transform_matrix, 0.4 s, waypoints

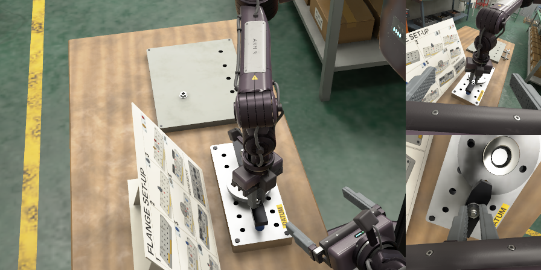R 479 6 63, 0 0 -100, -96 -28 0, 16. L 492 273 340, 11 -95 -28, -98 -15 13, 110. Base. Camera 901 826 1208, -24 -66 -71, -93 38 -4
right matrix: 0.277 -0.961 0.000 0.479 -0.961 -0.277 0.001 0.006 -0.001 -0.001 -1.000 0.063; gripper: 0.016
left matrix: 0.164 -0.980 0.112 0.492 -0.260 -0.152 -0.954 0.273 0.952 0.127 -0.280 0.340; gripper: 0.110
base: 0.000 0.000 0.000

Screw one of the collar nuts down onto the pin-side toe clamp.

right matrix: -0.596 -0.803 0.001 0.479 -0.803 0.596 -0.001 0.005 0.000 -0.001 -1.000 0.063; gripper: 0.000
left matrix: 0.163 -0.980 0.113 0.492 -0.261 -0.153 -0.953 0.273 0.952 0.126 -0.281 0.340
